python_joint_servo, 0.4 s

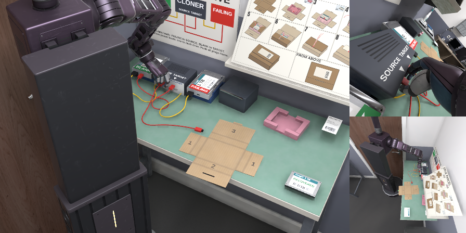R joints 47 59 -101 64 -100 73 -9, 277 -470 43, 0 0 -100, -92 -39 0, 21, tips 13 23 105, 20 56 105, 5 56 105, -8 34 53, -18 33 47. Torso joints 851. Base. Camera -960 296 1138, 62 -42 -66, -57 -82 -1
arm.servo_j([0.817, 1.022, -1.769, 1.110, -1.743, 1.272, -0.162])
arm.gripper.move(0.021)
arm.move_thumb(0.013, 0.023, 0.105)
arm.move_index(0.020, 0.056, 0.105)
arm.move_middle(0.005, 0.056, 0.105)
arm.move_ring(-0.008, 0.034, 0.053)
arm.move_little(-0.018, 0.033, 0.047)
torso.move(0.851)
base.move(0.000, 0.000, 0.000)

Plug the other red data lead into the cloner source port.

arm.servo_j([0.812, 1.014, -1.762, 1.087, -1.723, 1.273, -0.176])
arm.gripper.move(0.000)
arm.move_thumb(0.014, 0.035, 0.102)
arm.move_index(0.019, 0.047, 0.104)
arm.move_middle(0.005, 0.048, 0.103)
arm.move_ring(-0.008, 0.034, 0.054)
arm.move_little(-0.018, 0.033, 0.049)
